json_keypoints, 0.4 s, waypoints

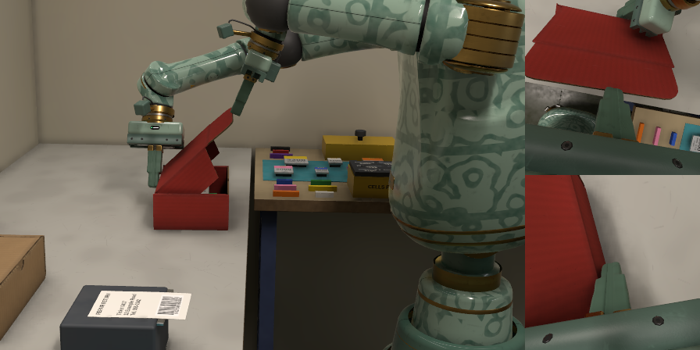R 617 -117 858, -1 42 -91, 100 4 1, 0. L 449 -122 1013, 38 1 -93, 4 -100 0, 0. Base. Camera 334 1368 1260, 4 -97 -25, -100 -5 2
{"right": {"points": [618.6, -167.2, 967.2, 607.3, -117.0, 858.4, 627.3, -116.3, 858.5]}, "left": {"points": [403.9, -123.6, 1123.9, 449.7, -132.1, 1012.8, 448.8, -112.1, 1012.7]}, "base": [0.0, 0.0, 0.000]}

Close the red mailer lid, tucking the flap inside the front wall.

{"right": {"points": [615.4, -163.8, 961.0, 603.2, -114.2, 851.9, 623.2, -113.3, 851.9]}, "left": {"points": [380.2, -124.3, 1091.9, 438.9, -132.1, 987.1, 438.1, -112.0, 987.0]}, "base": [-0.1, 0.1, 0.000]}
